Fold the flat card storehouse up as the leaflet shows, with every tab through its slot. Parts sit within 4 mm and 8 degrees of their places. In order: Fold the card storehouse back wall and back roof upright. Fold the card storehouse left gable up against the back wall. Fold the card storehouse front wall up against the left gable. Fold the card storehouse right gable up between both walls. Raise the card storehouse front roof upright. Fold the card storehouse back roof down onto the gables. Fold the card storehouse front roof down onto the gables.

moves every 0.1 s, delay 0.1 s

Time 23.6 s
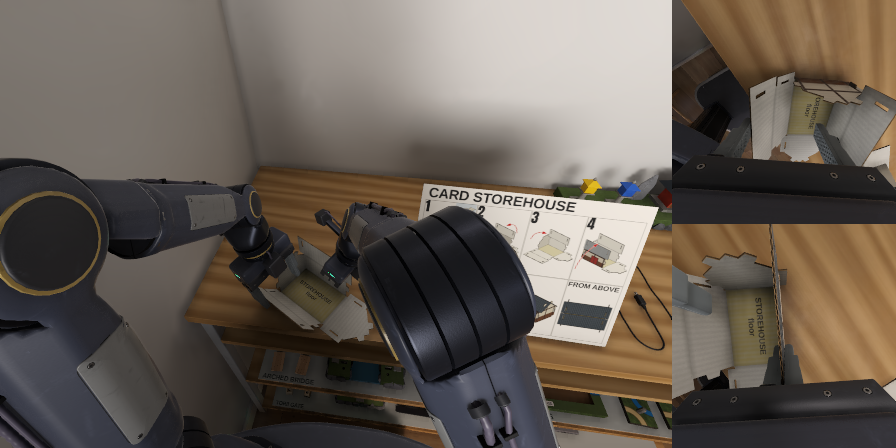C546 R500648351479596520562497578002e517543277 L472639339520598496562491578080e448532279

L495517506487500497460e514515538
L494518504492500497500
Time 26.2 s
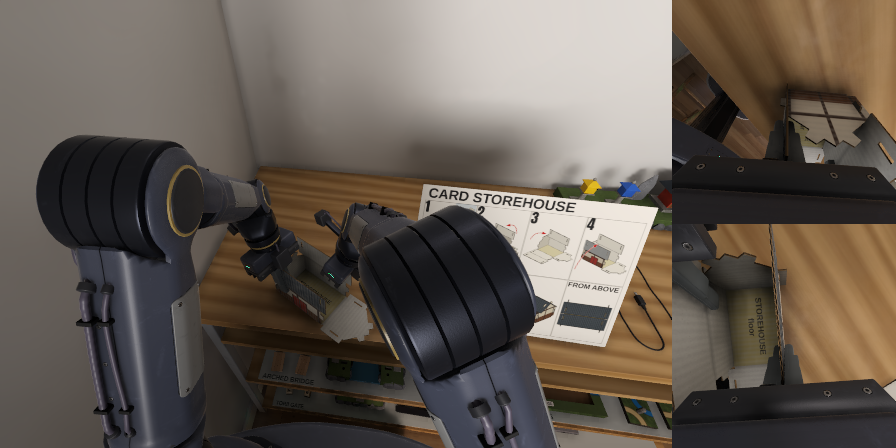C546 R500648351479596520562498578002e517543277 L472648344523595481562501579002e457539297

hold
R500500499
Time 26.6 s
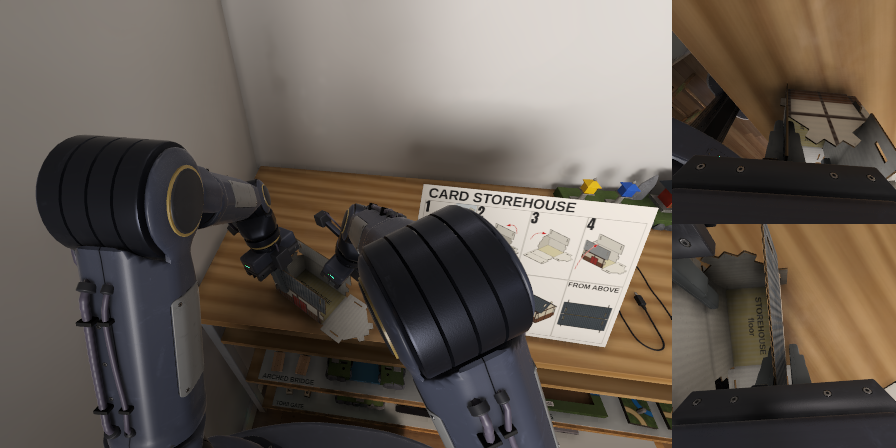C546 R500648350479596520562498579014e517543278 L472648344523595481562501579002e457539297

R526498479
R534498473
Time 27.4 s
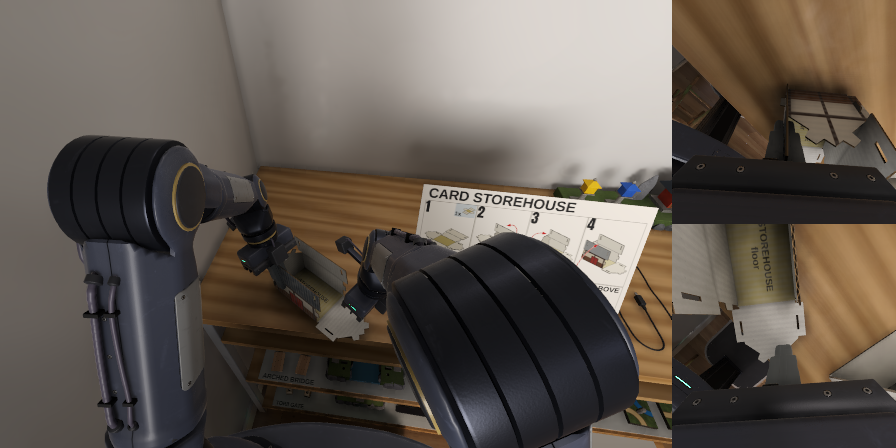C546 R513649329489599511569500573000e520537266 L470648346524594477567501575002e457541300

R506511469491501491500 L497500504499503499500
R505510477493500493500 L499500501
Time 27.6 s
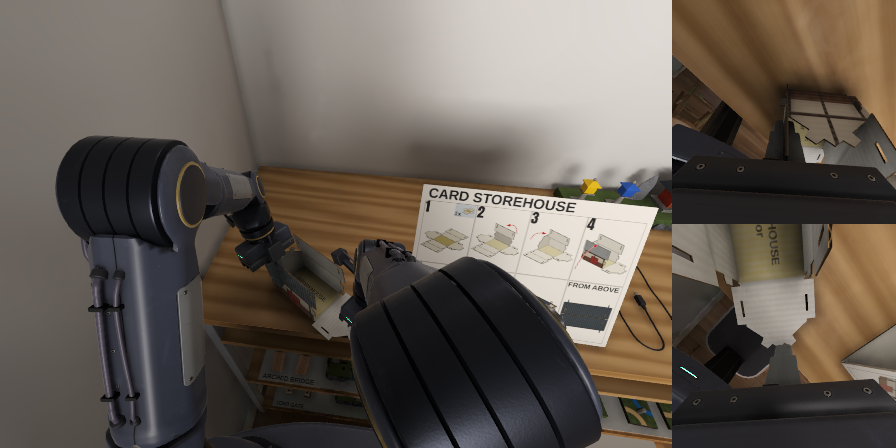C546 R513652322496600504570500572000e515539263 L469648348524594475569501572002e456542302

R504507485495500495500
hold
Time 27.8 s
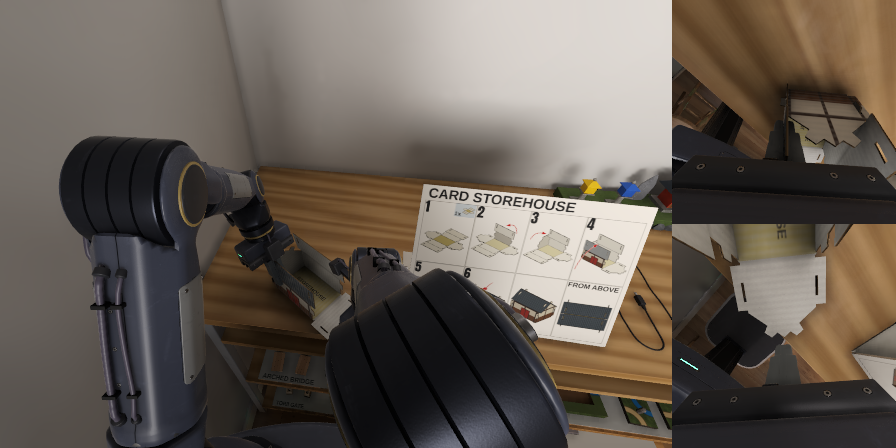C546 R514654318501600500570500572000e512540262 L469648348524594475570501572002e456542303

hold
R500499499
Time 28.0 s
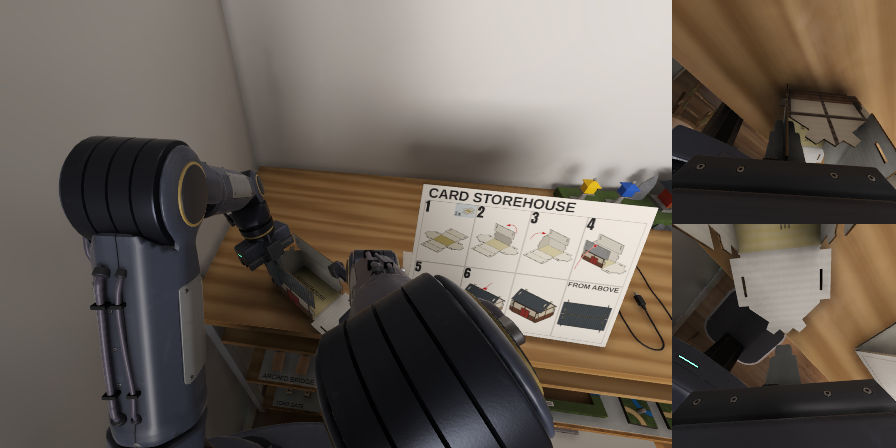C546 R515654317502600499570500572000e511541262 L469648348524594475570501572002e456542303

hold
R499505499
R497516501
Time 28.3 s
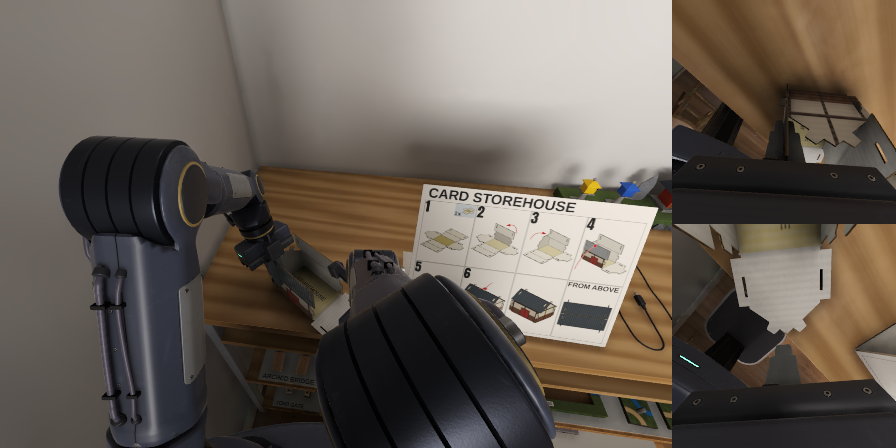C546 R514654317502600499570500572000e511541262 L469648348524594475570501572002e456542303

R495518503
R495510504
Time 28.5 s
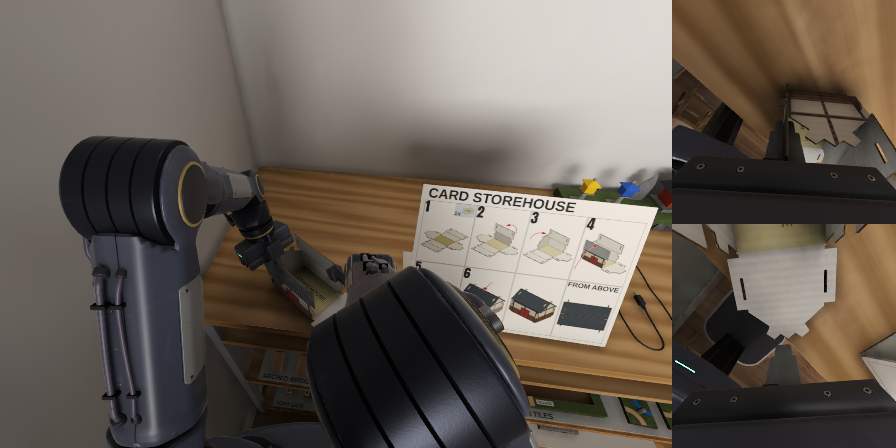C546 R514658318502600498570500572000e509542264 L469648348524594475570501572002e456542303

R496499503
R498491501501500502500
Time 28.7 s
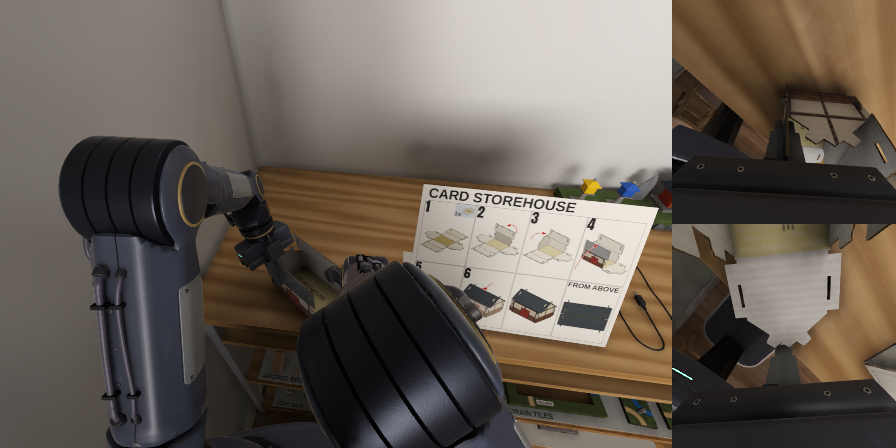C546 R512660318502600498570500572000e508544266 L469648348524594475570501572002e456542302

R498485501503500503500
R498482502505500505500 L501500499501500501500
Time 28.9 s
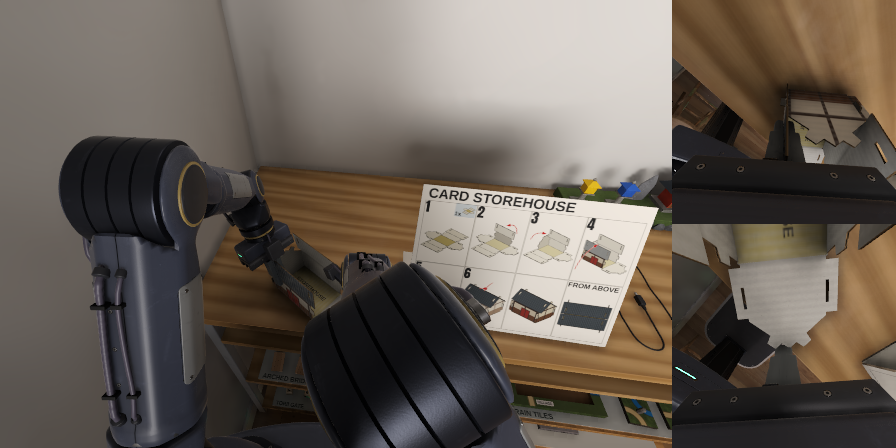C546 R512657319500600499570500572000e509543265 L469648348524594475570501572002e456542302

R496480504506500506500
R494480506507500508500 L502501498502500501500
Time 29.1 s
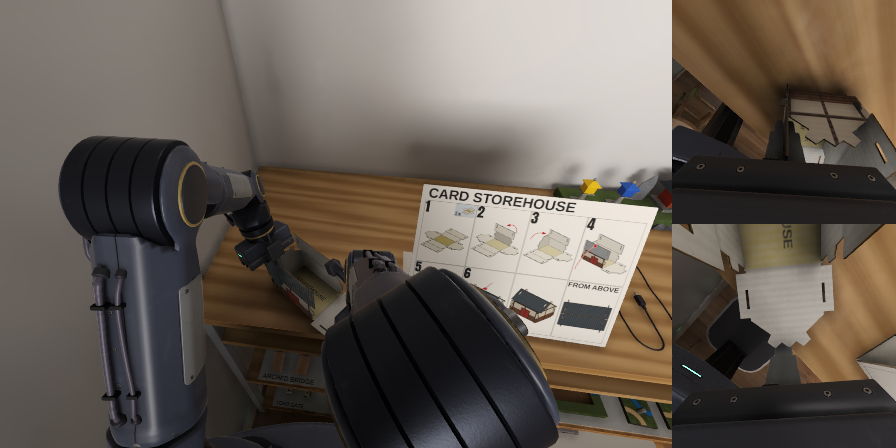C546 R511654320497600503570500572000e511541262 L469648348524594475570501572002e456542302

R491480508509500509500 L502501498502500502500
R489482510509500510500 L502501498502500502500
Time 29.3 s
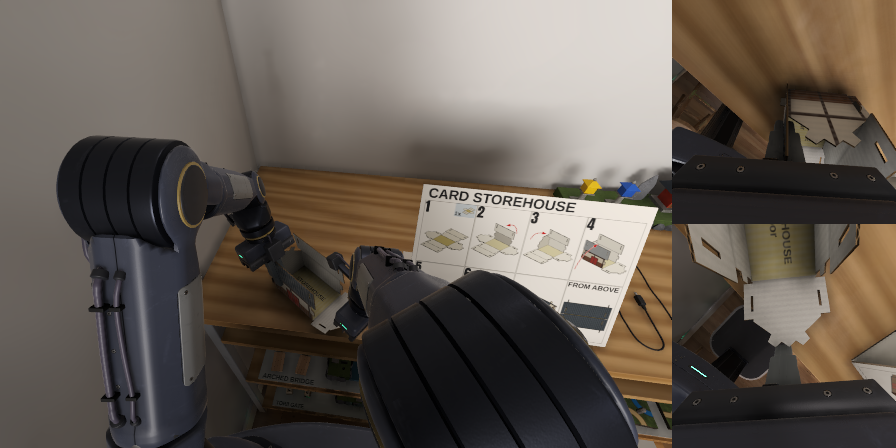C546 R510649321491599509570500572000e516538260 L469648348523595477570501572002e456542302

R486484512510500510500
R482488514510500510500 L501500498501500501500
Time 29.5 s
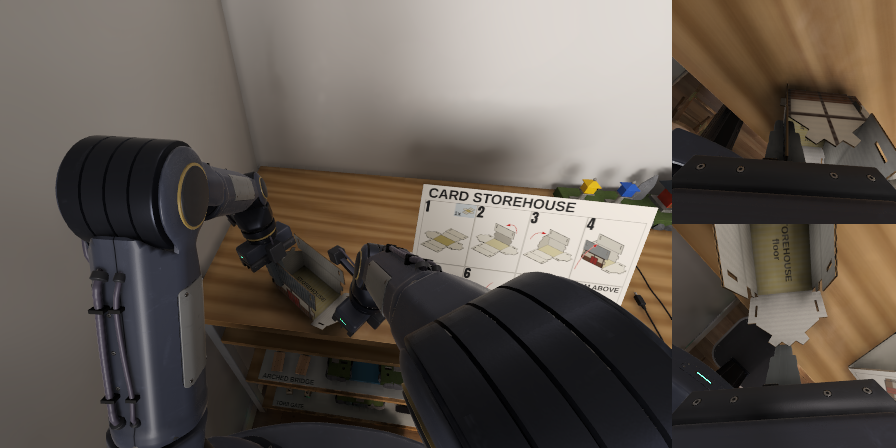C546 R507646324484597515570501572000e520535258 L469648348521595478570501572002e457541301

R479493515509500510500 L501500498
R478498514509500509500
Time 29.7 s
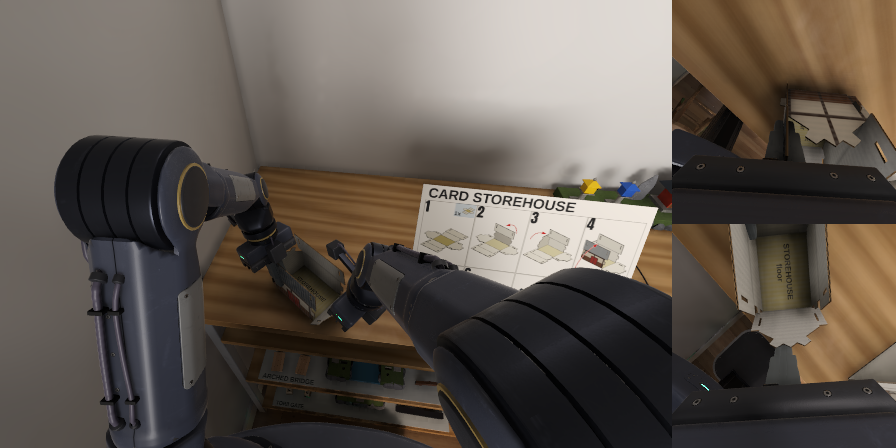C546 R503644327477595522570500572000e524534257 L469648348521595479569501572002e457541301

R479500513508500508500
R482500510507500507500
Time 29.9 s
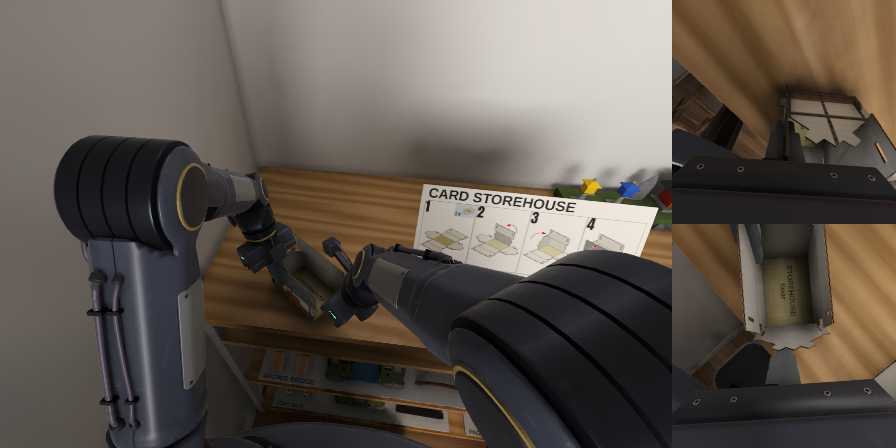C546 R498644330471592528570500572000e527533260 L469648348521595478569501572002e457541300

R486500509505500505500
R490500507503500503500
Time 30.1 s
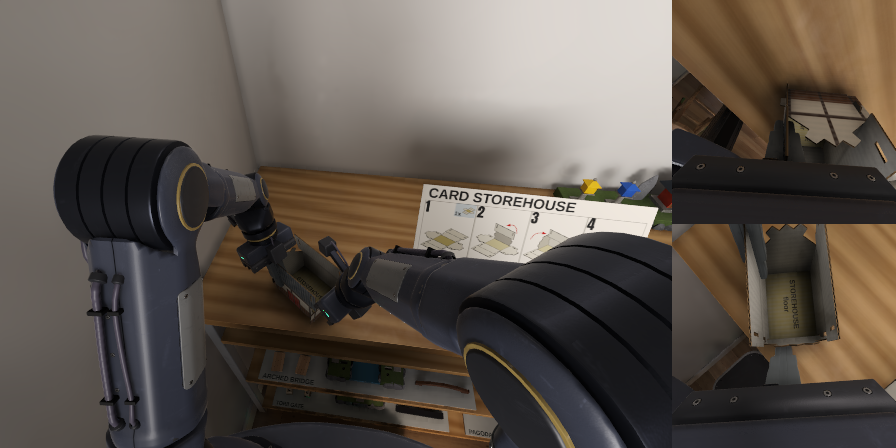C546 R495644332467589532570500572000e529533262 L469648347521595478569501572002e457541300

R494500505
R496499503
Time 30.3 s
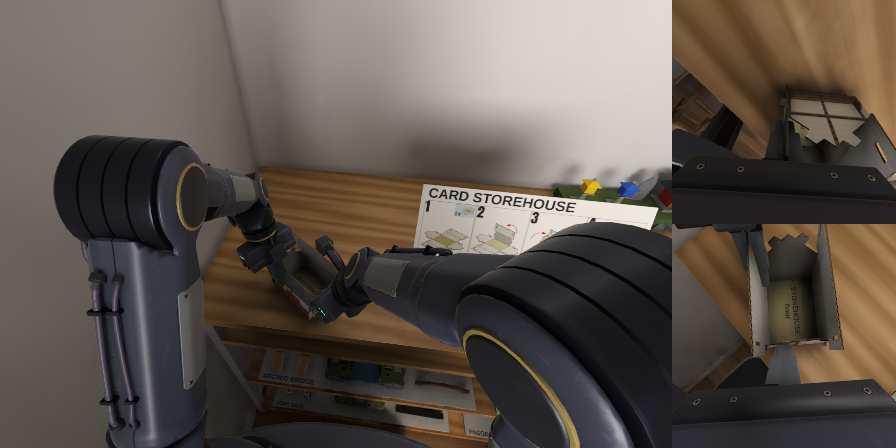C546 R493644334466588533570500572000e529534264 L469648348521595479569501572002e457541300

R500499499
R506499494
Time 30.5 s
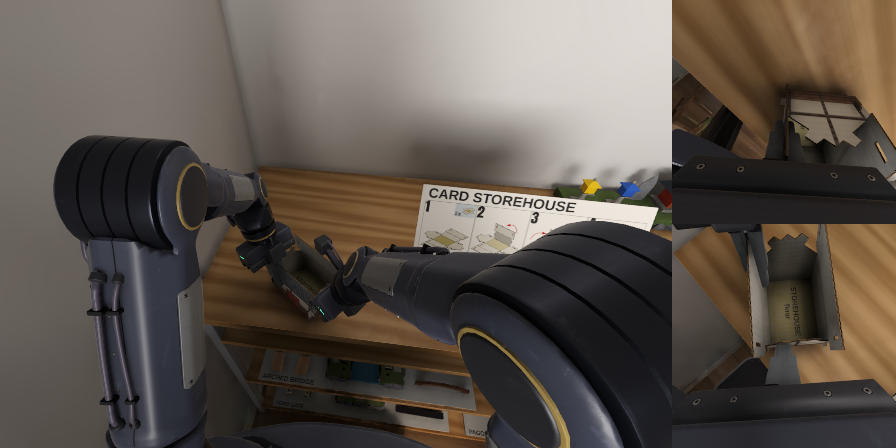C546 R493644334466588533570500572000e529534265 L469648348521595479569501572002e457541300

R508499491
hold
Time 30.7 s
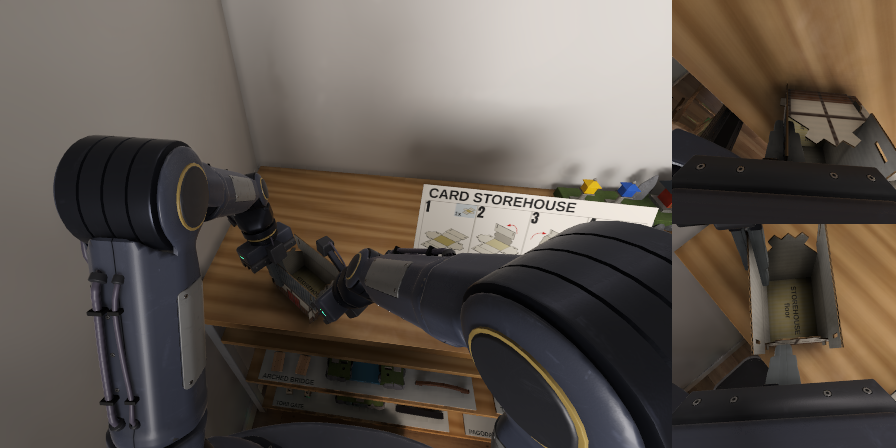C546 R494644333466588533570500572000e530534264 L469648347521595478569501572002e457541300

hold
R501500499
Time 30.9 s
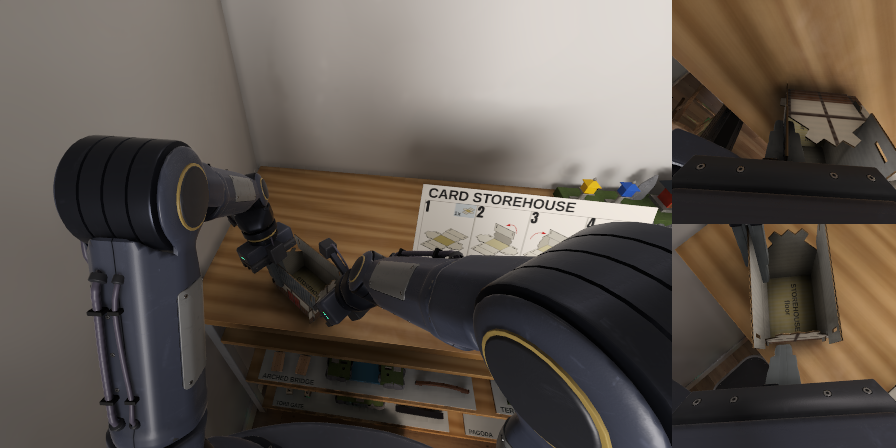C546 R495644332466588533570500572000e531533264 L469648347521595478569501572002e457541300

hold
hold
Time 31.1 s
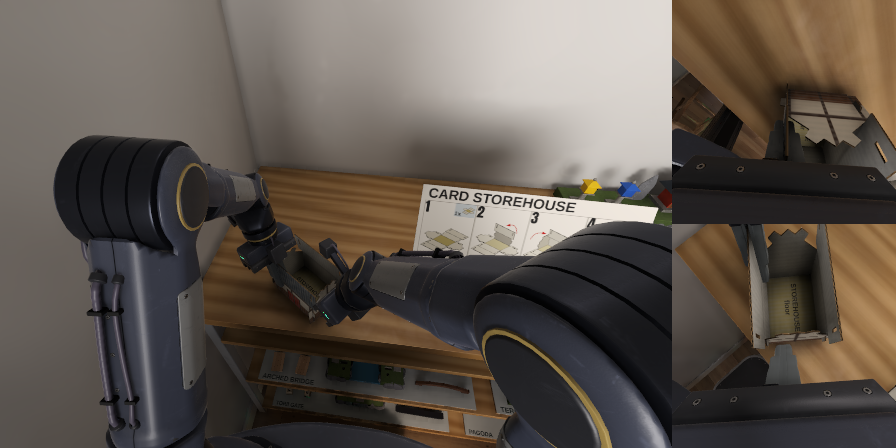C546 R495644332466588533570500572000e531533264 L469648347521595478570501572002e457541300

R509495504
R519491509499500499500
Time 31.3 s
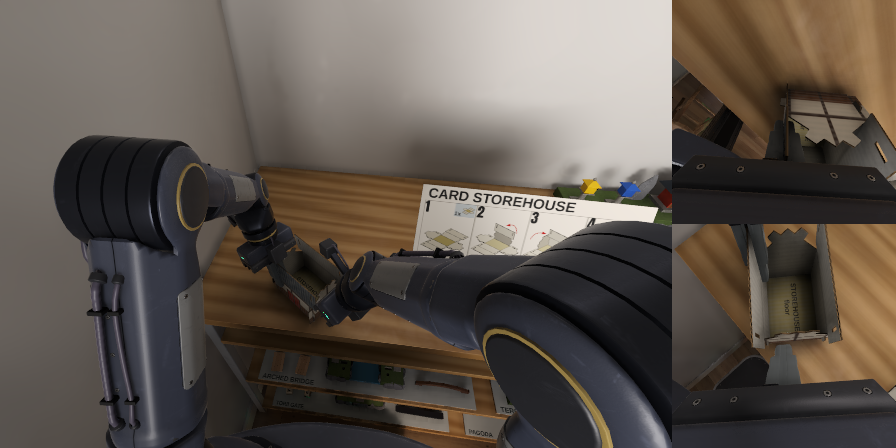C546 R495644332466588533570500572000e531533264 L469648347521595478570501572002e457541300

R528487515
R533485518499500499500
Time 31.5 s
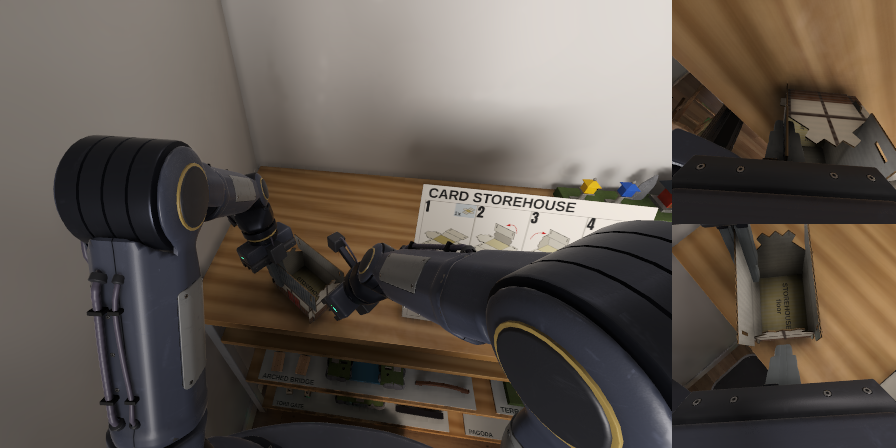C546 R500642335466588533570500572000e533533264 L469648347521595478570501572002e457541300

R531484523
R523485527499500499500
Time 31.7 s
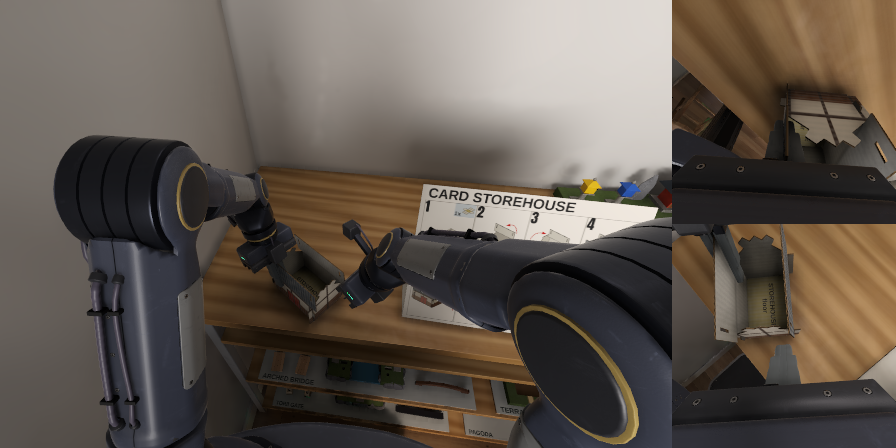C546 R507639339467589532570500572000e536532264 L469648347521595478570501572002e457541300

R503487531
R483492529499500499500e473511515
